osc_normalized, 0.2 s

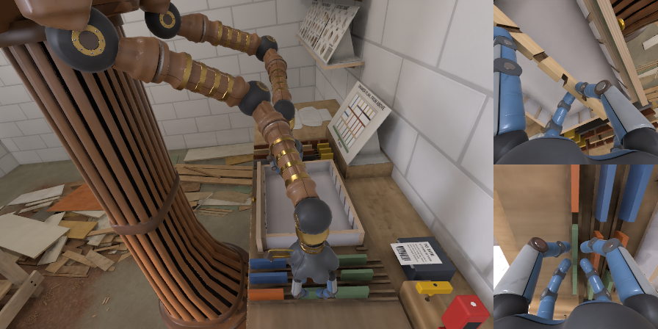R 525 -390 92, 0 0 -100, 69 72 0, 34, tips 0 -27 179, 27 0 179, 0 27 178, -27 0 179. L 495 54 158, 0 0 -100, -98 -18 0, 5, tips 0 12 178, 137 0 165, 0 -13 178, -145 0 157. Base. Camera 456 -780 793, -12 82 -56, 99 5 -13

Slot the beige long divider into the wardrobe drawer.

[0.002, -0.002, 0.001, 0.000, 0.000, 0.000, 0.65, 0.000, 0.000, 0.000, 0.000, 0.000, 0.000, 0.000, 0.000, 0.000, 0.000, 0.000, 0.000, -0.032, -0.228, -0.036, 0.001, -0.001, -0.176, 1.00, 0.000, 0.000, 0.000, 0.000, 0.000, 0.000, 0.000, 0.000, 0.000, 0.000, 0.000, 0.000, 0.000, 0.000, 0.000]
